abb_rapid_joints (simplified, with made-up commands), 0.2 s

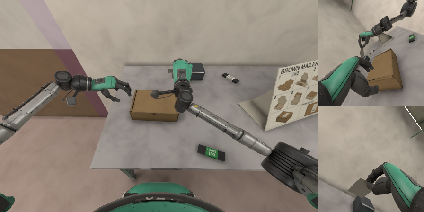R joints 38 30 -56 107 -47 -60 82, 609 -81 993, 85 -5 -53, 53 -2 85, 0, tips 15 42 124, 23 52 125, 7 53 125, -10 43 56, -22 42 51. L joints 33 52 -32 92 114 -58 -68, 505 170 912, 13 -44 -89, -27 84 -46, 50, tips 15 -14 124, 24 -80 126, 6 -79 125, -10 -40 66, -21 -39 59. Torso joints 272. Base. Head 0 46. Camera 121 0 1320, 62 0 -78, 0 -100 0
T_ROB_R: MoveAbsJ [37.8,30.4,-55.9,106.6,-47.0,-59.7,82.3], v10, fine, tool0;
T_ROB_R: g_MoveTo 0.0;
T_ROB_R: Set_thumb [15.4,41.9,123.7];
T_ROB_R: Set_index [23.4,52.0,125.2];
T_ROB_R: Set_middle [7.1,52.8,124.9];
T_ROB_R: Set_ring [-10.5,43.1,55.7];
T_ROB_R: Set_little [-22.0,41.8,50.5];
T_ROB_L: MoveAbsJ [33.4,51.9,-31.5,92.2,114.3,-58.0,-67.8], v10, fine, tool0;
T_ROB_L: g_MoveTo 50.3;
T_ROB_L: Set_thumb [15.1,-14.2,124.3];
T_ROB_L: Set_index [24.0,-79.6,125.9];
T_ROB_L: Set_middle [6.4,-79.3,125.3];
T_ROB_L: Set_ring [-10.0,-40.1,65.9];
T_ROB_L: Set_little [-21.4,-38.9,59.4];
Set_torso [272.1];
Set_base [0.0,0.0,0.0];
Set_head [0.0,45.9];

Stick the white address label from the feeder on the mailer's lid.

T_ROB_R: MoveAbsJ [34.6,25.8,-59.4,109.5,-52.3,-66.4,80.2], v300, fine, tool0;
T_ROB_R: Set_thumb [16.8,55.6,117.9];
T_ROB_R: Set_index [21.4,44.4,121.8];
T_ROB_R: Set_middle [6.0,45.6,121.2];
T_ROB_R: Set_ring [-10.2,42.6,56.0];
T_ROB_R: Set_little [-21.4,41.3,51.4];
T_ROB_L: MoveAbsJ [33.4,45.6,-29.2,82.5,119.1,-61.2,-77.6], v200, fine, tool0;
T_ROB_L: g_MoveTo 50.4;
T_ROB_L: Set_thumb [15.1,-14.1,124.3];
T_ROB_L: Set_index [23.9,-79.7,125.8];
T_ROB_L: Set_middle [6.3,-79.6,125.2];
T_ROB_L: Set_ring [-9.9,-40.2,66.5];
T_ROB_L: Set_little [-21.1,-38.9,59.4];
Set_base [0.0,0.2,0.0];
